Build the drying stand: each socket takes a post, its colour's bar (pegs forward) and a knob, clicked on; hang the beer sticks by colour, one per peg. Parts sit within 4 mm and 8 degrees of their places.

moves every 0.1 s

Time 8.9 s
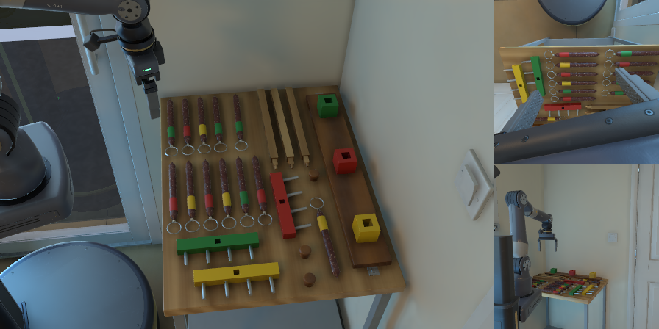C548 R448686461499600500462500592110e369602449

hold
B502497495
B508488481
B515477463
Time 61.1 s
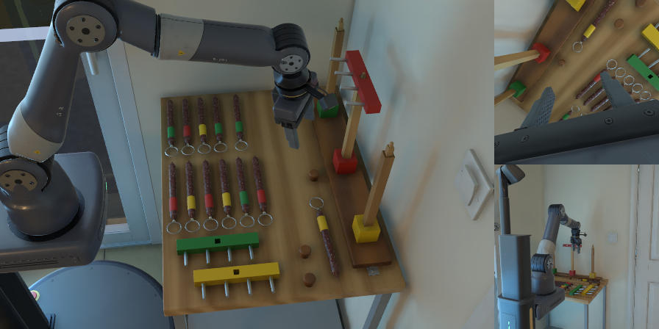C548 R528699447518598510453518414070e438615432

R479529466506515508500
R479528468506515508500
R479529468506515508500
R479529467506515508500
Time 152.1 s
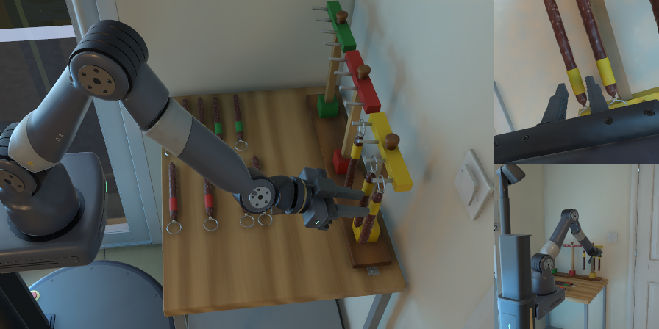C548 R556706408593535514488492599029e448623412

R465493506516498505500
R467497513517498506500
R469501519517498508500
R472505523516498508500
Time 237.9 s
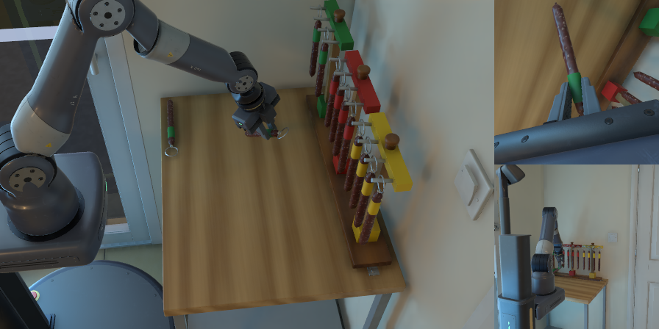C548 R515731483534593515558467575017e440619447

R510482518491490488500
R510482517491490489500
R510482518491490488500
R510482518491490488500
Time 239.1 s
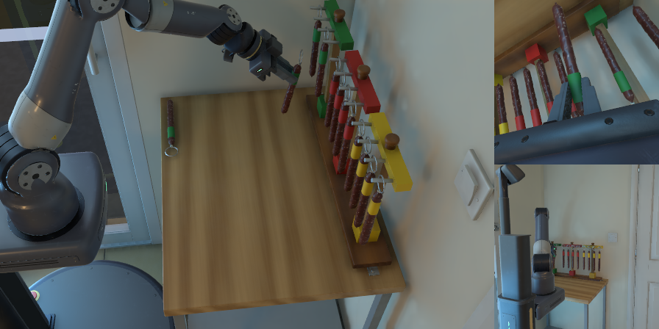C548 R531708508574567506501489599017e433620459

R516484516492490489500
R519489511493492491500
R520494506495494493500
R513497502
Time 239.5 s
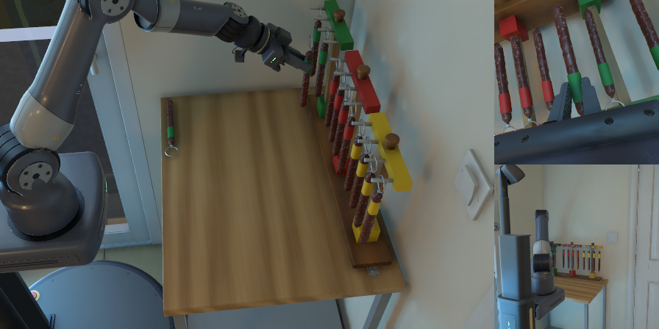C548 R539705513581558509489499599017e436623462

R503498499499499499500
hold
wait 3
R500499498
R500498498
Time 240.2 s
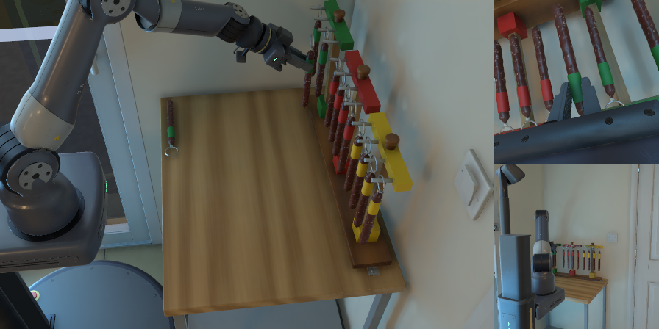C548 R539704512581558509489500599017e437623462

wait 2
R499499498
hold
R505499499
R514499501
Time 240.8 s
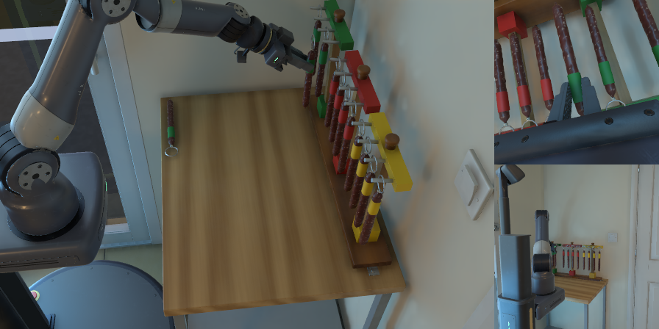C548 R540704512581558509489500599017e437624462

R521502502
R523505502
R519506501
R510507500
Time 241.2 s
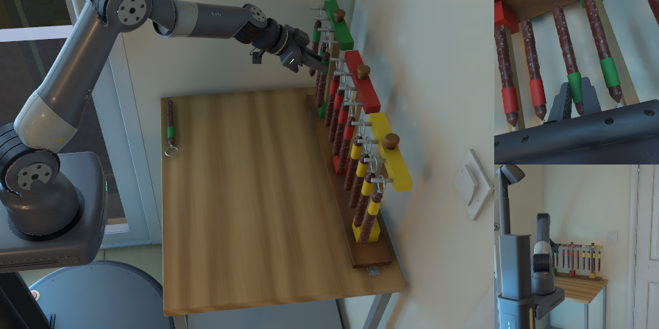C548 R550706513581558509489500599017e443629464

R503505500500500499512
R500502499
hold
hold
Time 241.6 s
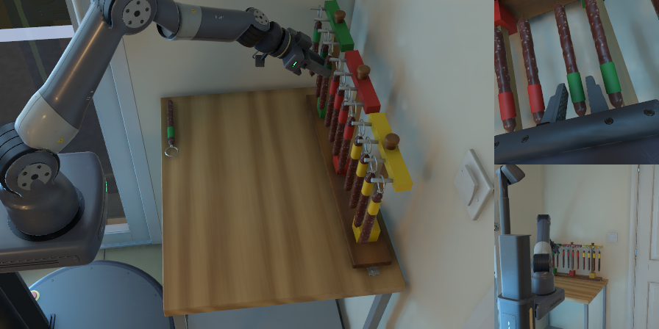C548 R551708514581558509489500599029e445631465

hold
hold
hold
hold
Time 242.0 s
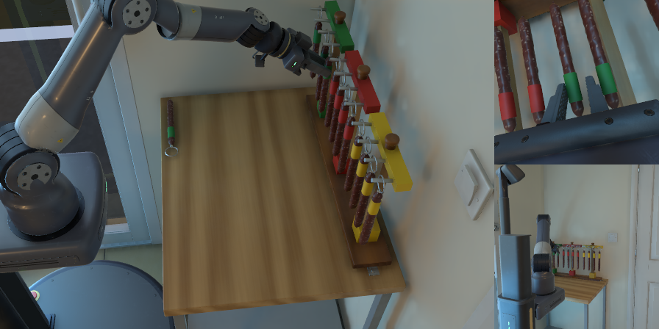C548 R551708514581557509489500599029e445631465

hold
hold
hold
hold
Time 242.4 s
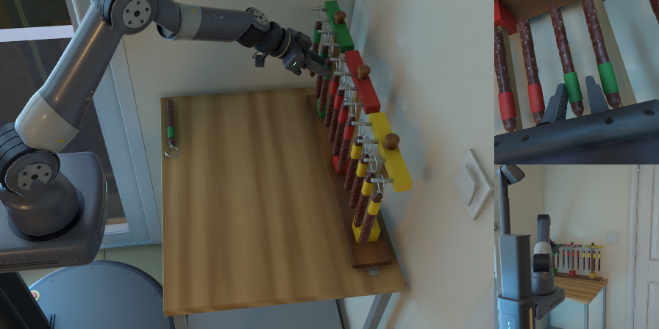C548 R551708514581557509489500599029e445631465

R486494497502502502500
R472490496504504505500
R466494496507507508500
R467504496508510511500
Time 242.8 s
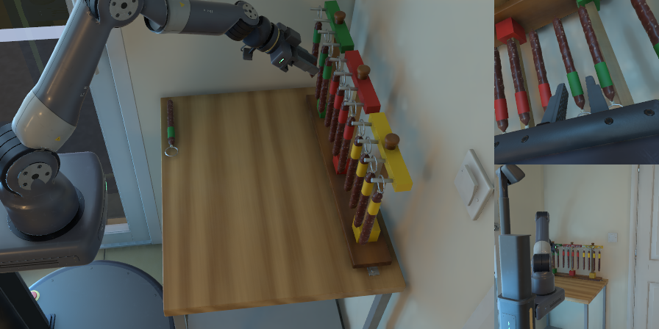C548 R541706513578562507496494600029e439625463

R468510496509510512500
R468512497509510512500
R468513496509511512500
R468514497510511512500
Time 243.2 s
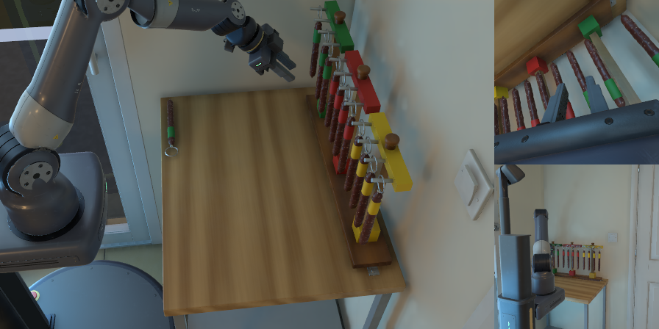C548 R527711512567574505514481597029e434622462

R468513497510511512500
R469513497509510512500
R469514498509510512500
R469514498509510512500
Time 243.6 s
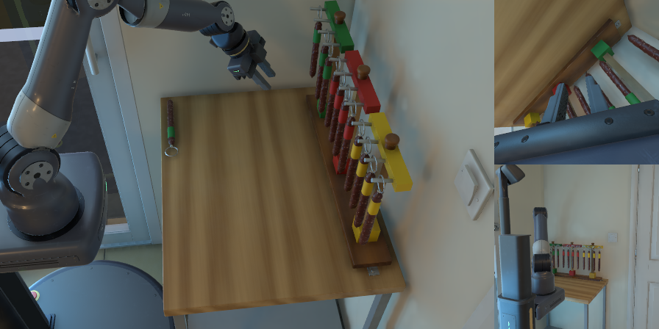C548 R514718511553584507533471590029e431619461

R469514498509511512500
R468514498509511513500
R468513498510510513500
R469513498510510512500
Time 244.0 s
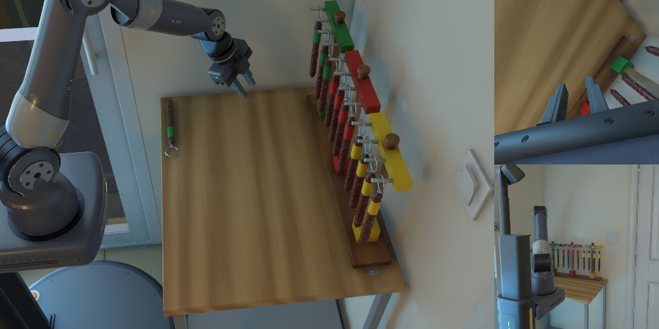C548 R500724511538591512553467578029e428617459

R469514498509510512500
R469514499509511512500
R469513499509511512500
R469513499510510512500
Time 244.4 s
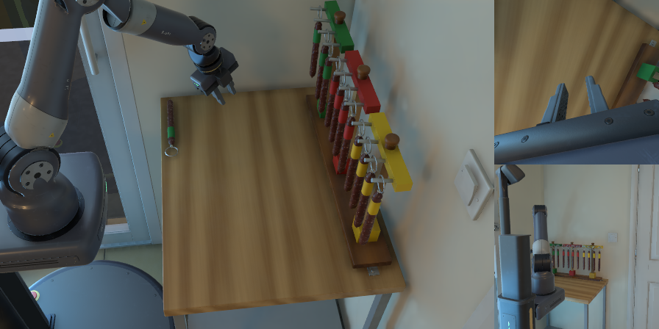C548 R486730511525595520570469564029e427616458

R469513499510510512500
R470513499509510512500
R470512499509510512500
R469512499509511512500
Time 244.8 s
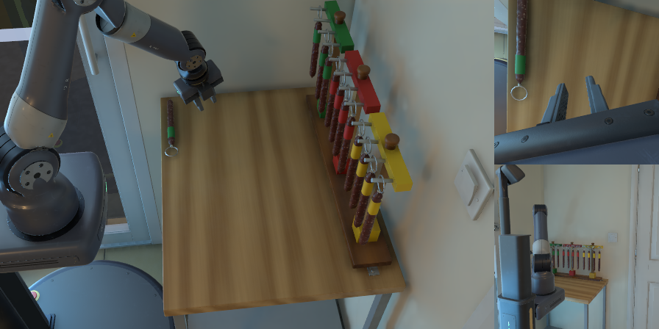C548 R473736511512594531584474547029e426615457

R470513500509511512500
R470513500510510512500
R470513500510510512500
R470514500510511512500
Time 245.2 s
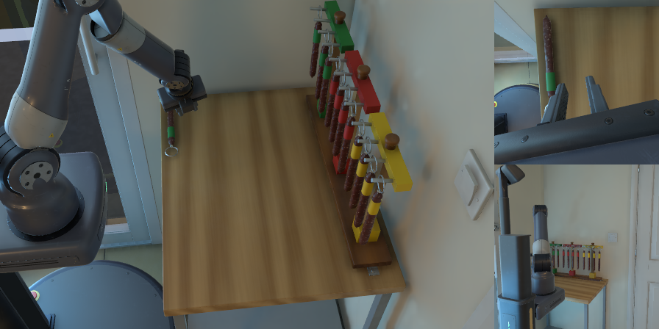C548 R460742512501590543594485530029e427616458

R471515500510511512500
R474515500509510512500
R482518500507508510500
R490518500506506506500
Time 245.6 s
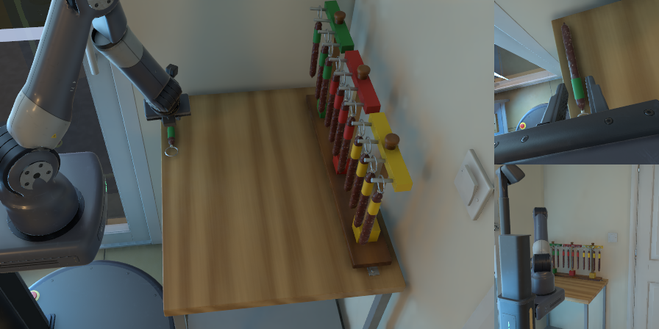C548 R449749512494584554599498514029e432620462

R495511500503503503500
R499503499501501501500
R500499499
hold
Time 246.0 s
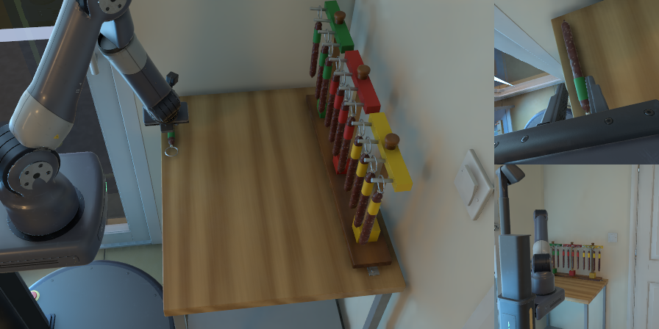C548 R448752512493582557599500511029e435623464

R500501500
R500510500
R500518500
R500520500
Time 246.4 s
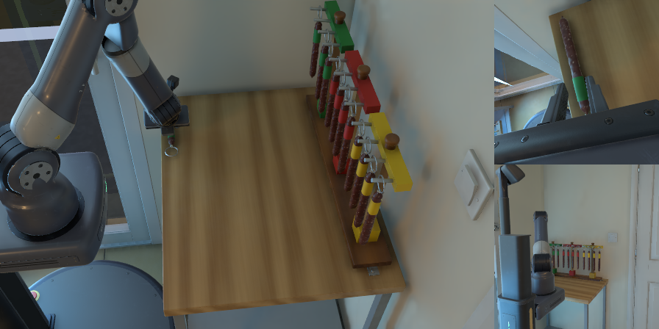C548 R448757512493582557599500511029e438626466

R500517499
R500513499
R500509499
hold
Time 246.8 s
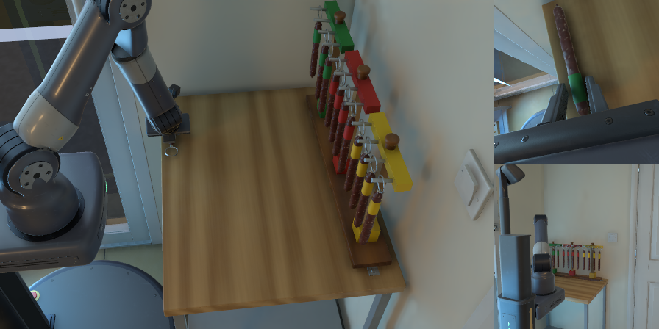C548 R448763512493582557599500511029e442632470

hold
hold
R499500499501500500486
hold
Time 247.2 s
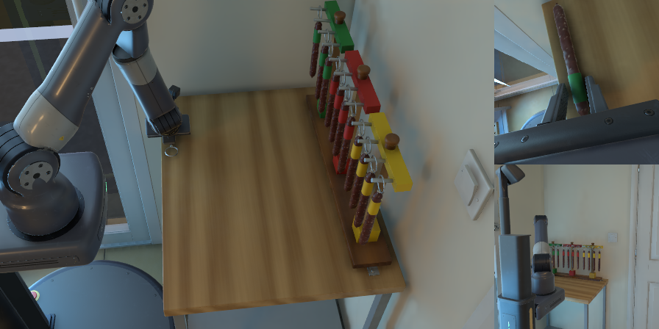C548 R448763512493581558599500511024e442632470

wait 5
R500499499
hold
hold
R503487500498498497500
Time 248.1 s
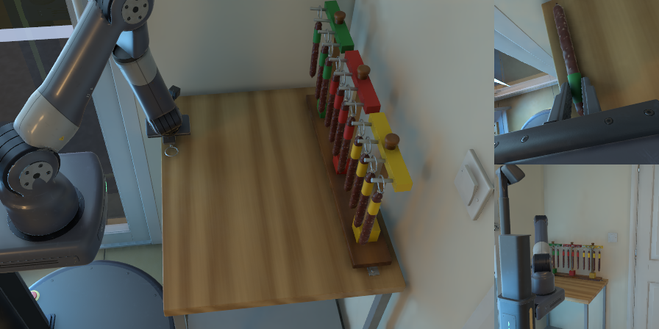C548 R448763512493582557599500512017e442632470

R507475501495495494500
R512473502493492492500
R518477504492490490500
R520481505492490489500
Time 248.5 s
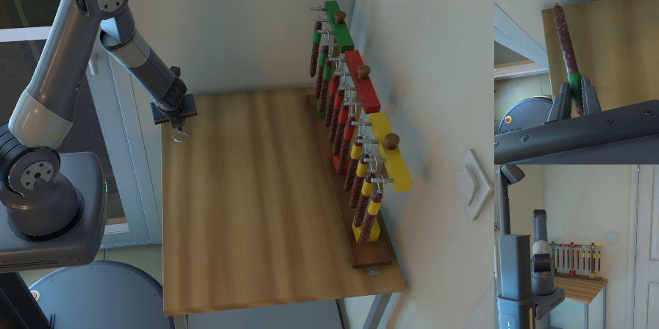C548 R455752514498588547596489525017e434623465

R521483505492491489500
R523484505491490489500
R524484505491490489500
R525484505491490489500
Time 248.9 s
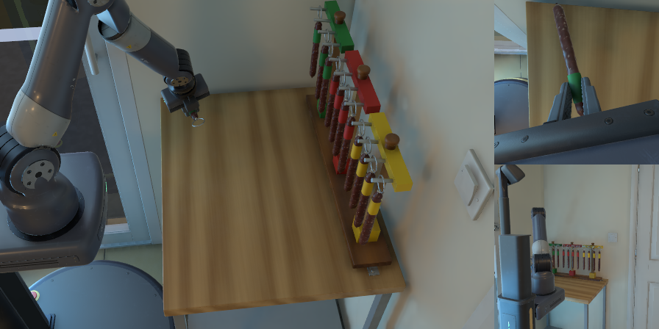C548 R465746517507593535589478541017e429620464

R526483505491489488500
R526483505491489488500
R527482506491490487500
R527482506491490487500
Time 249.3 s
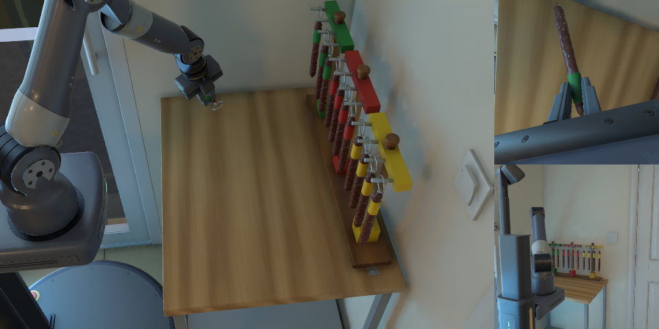C548 R477738520519595524576470558017e428619464

R527483506491489488500
R526483506490489488500
R526483506491489488500
R526482506491489488500
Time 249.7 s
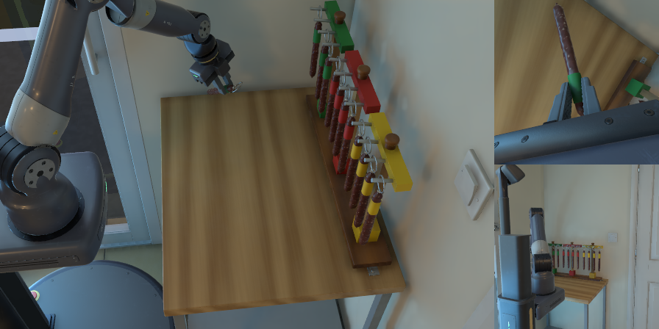C548 R489731523533593515559468574017e427620466

R526482506491490488500
R526482507491490488500
R526483507491489488500
R527482507491489488500
